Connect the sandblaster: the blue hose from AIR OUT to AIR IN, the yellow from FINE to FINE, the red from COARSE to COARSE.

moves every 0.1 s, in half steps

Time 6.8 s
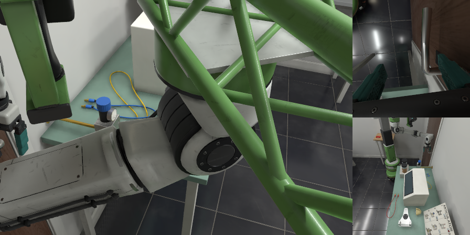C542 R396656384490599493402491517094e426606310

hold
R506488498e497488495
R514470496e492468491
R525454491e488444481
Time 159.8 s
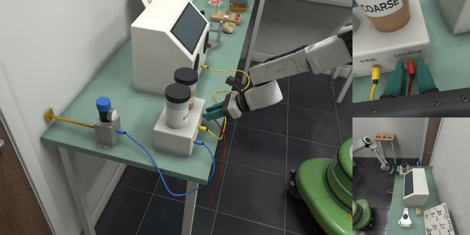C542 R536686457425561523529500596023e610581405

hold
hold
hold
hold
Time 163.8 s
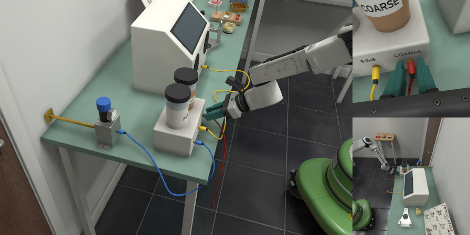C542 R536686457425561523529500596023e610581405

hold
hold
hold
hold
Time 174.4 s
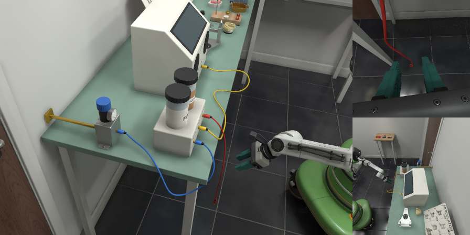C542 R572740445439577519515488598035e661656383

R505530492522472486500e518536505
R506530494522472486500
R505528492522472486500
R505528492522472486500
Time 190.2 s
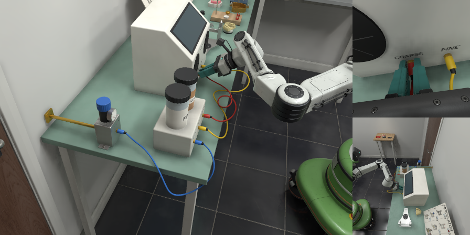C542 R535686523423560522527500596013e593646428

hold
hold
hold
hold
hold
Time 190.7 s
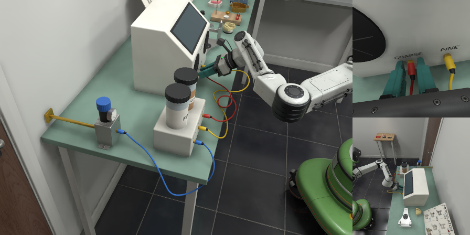C542 R535686523423560522528500596024e593646428

R511480495
R524458490
R532438475500504500500
R534434457500506500540
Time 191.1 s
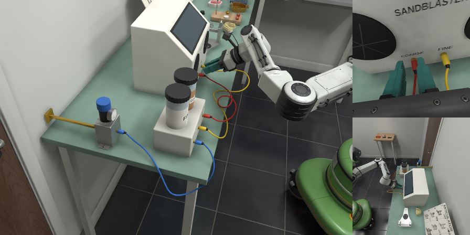C542 R540677519423560523529500596024e595642425

R528440435502510499540
R519456417501512497540
R512464407499514498540
R511464405499516498540e590504410
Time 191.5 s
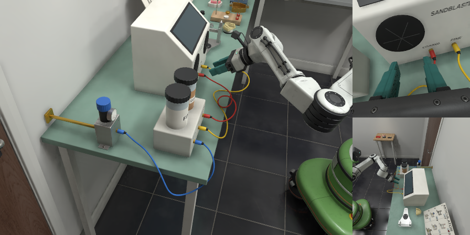C542 R545667502426561530538500593048e608636407

R511464405499516498540e590548422
R511466405501514497540e585578440
R511468408502514499532e582560451
R509470414500514500500e578528455
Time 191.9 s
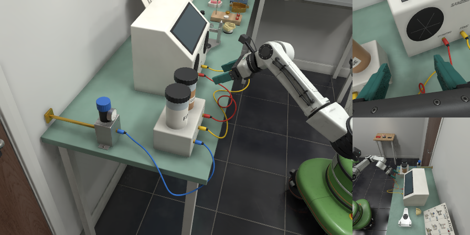C542 R547660482431561538548499588084e627647393

R507474429500512500500
R506480449499510498500
R504490472
hold
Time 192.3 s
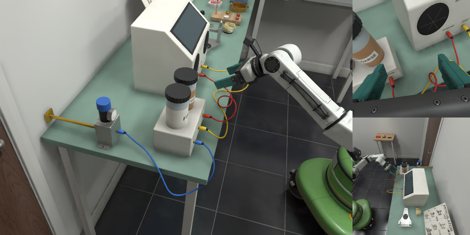C542 R548656473434562542553500585094e637648388

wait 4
R501500502
hold
hold
R500500500
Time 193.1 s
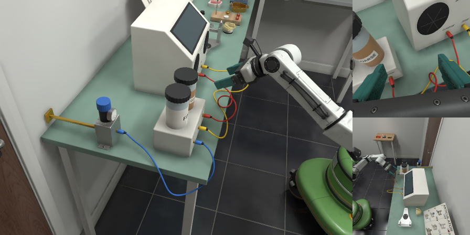C542 R548657473433562541553500585094e637648388

hold
hold
hold
hold
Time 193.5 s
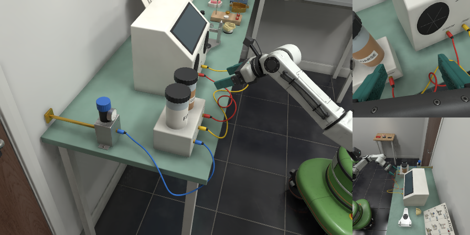C542 R548657473433562541553500585094e637648388

hold
hold
hold
hold
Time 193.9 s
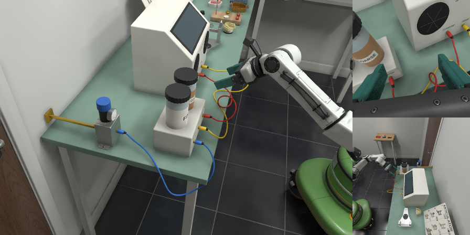C542 R548657473433562541553500585094e637648388

done
